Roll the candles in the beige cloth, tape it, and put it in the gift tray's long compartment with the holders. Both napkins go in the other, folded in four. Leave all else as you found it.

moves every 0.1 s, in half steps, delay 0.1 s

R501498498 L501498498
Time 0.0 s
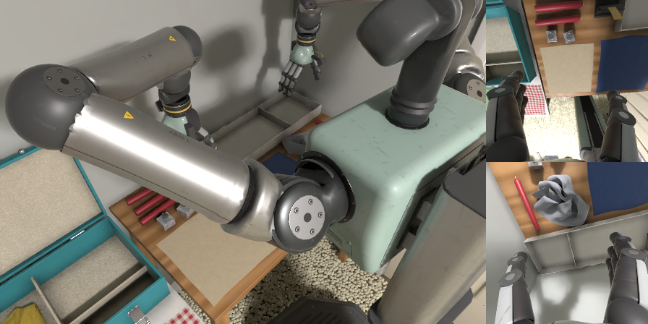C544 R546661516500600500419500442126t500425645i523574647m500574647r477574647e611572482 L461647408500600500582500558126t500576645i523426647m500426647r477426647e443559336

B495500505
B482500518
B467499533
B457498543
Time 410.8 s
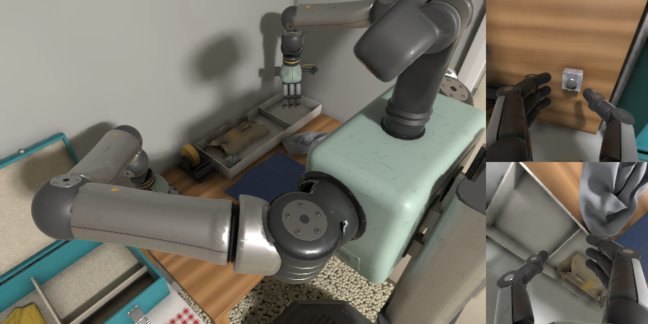C544 R537687531500600500507500400059t500461645i523538646m500538646r477538646e597595492 L434706415511598515429519432051t500535645i523467646m500467646r477466646e430604335

L500528500501500499500
L501530499
L500528497
L501526499e502512514
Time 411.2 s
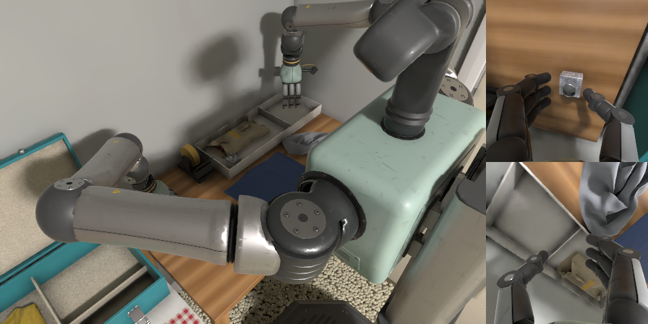C544 R537687531500600500507500400059t500461645i523538646m500538646r477538646e597595492 L434711416512598516429519432051t500535645i523467646m500467646r477466646e430608336

L501518499e504504516
L501510499e500502508
L501506499e502504509
Le500508503
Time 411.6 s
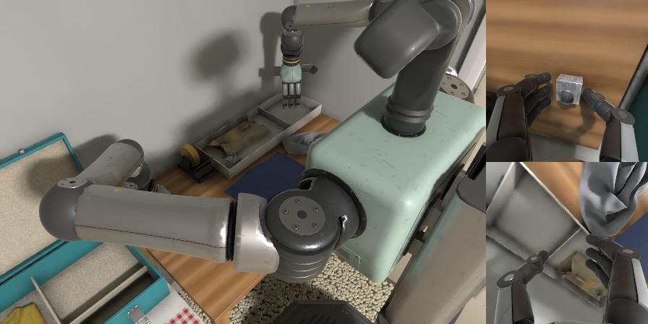C544 R537687531500600500507500400059t500461645i523538646m500538646r477538646e597594492 L434716416512598516429519432051t500535645i523467646m500467646r477466646e430609338

hold
Lt500499500i500501500m500502500r500502500
Lm500501500r500501500
Lt500494500i500503500m500503500r500503500
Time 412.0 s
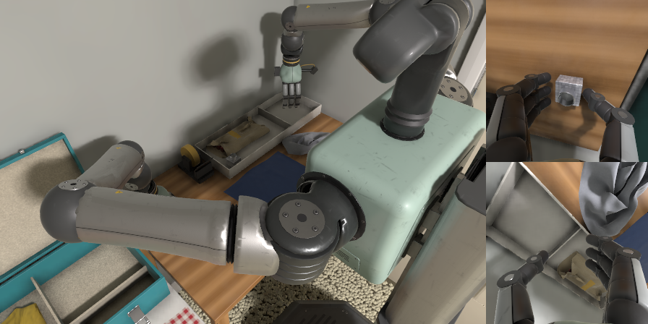C544 R537687531500600500507500400059t500461645i523538646m500538646r477538646e598595492 L434716416512598516429519432050t500535645i523467646m500467646r477467646e430610338

Lt500498500i500502500m500502500
Lt500496500i500502500m500503500
Lt500500501m500501500
Lt500499500i500501500m500501500r500501500
Lt500499500
Lt500495499i500502500m500503500r500502500
Lt500490498i500505499m500505499r500505499
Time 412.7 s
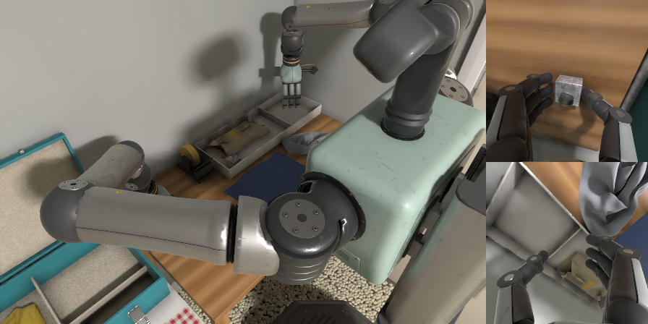C544 R537687531500600500507500400059t500461645i523538646m500538646r477538646e597595492 L434716416512598516429519432044t500532645i523469646m500470647r477469647e430610338

Lt500486497i500507499m500507499r500507499
Li500506499m500506499r500506499
Lt500500501i500500501m500501500r500500501
Lt500495499i500502500m500503500r500502500
Lt500490497i500505499m500506499r500505499
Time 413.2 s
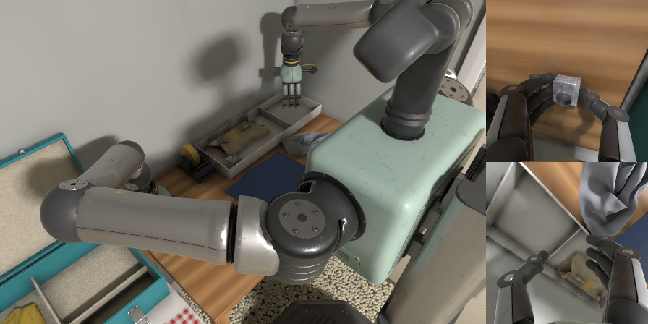C544 R537687531500600500507500400059t500461645i523538646m500538646r477538646e597595492 L434716416512598516429519432037t500527645i523472646m500472646r477473646e430610338

Lt500487496i500506498m500507498r500506498
Lt500487496i500507498m500508498r500507498
Li500507499
Lr500506499
Li500506499
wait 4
L501492499
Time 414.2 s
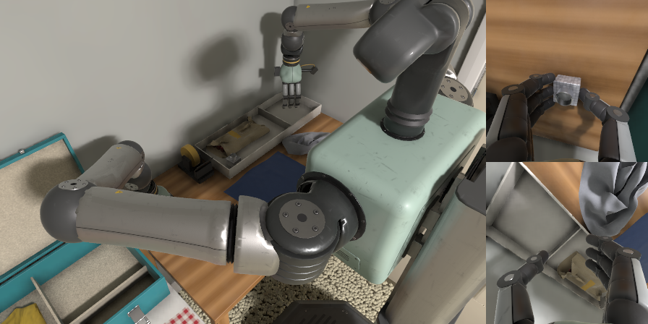C544 R537687531500600500507500400059t500461645i523538646m500538646r477538646e597595492 L434716416512598516429519432036t500526644i523473646m500473646r477474646e430610338

L501486499
L504476499
L507468499
L507466499
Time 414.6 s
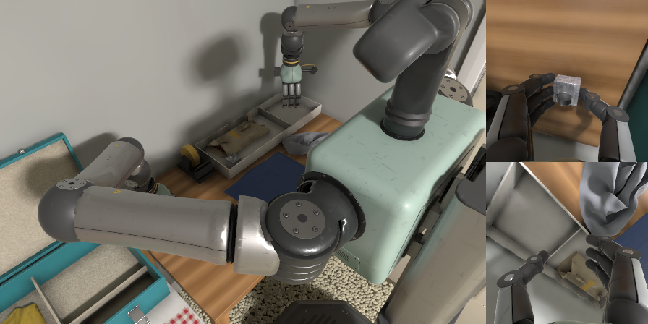C544 R537687531500600500507500400059t500461645i523538646m500538646r477538646e597595492 L434714416512598516429519432036t500526644i523473646m500473646r477474646e430608337

L508468500
L510472502
L513478505
L522484510
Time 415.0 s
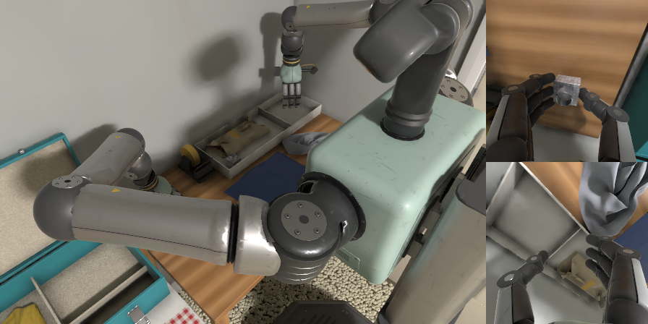C544 R537687531500600500507500400059t500461645i523538646m500538646r477538646e597595492 L436707416512598516429519432036t500526644i523473646m500473646r477474646e430605336

L532484517
L541484525
L548484529e509492543
L556486535e511490547
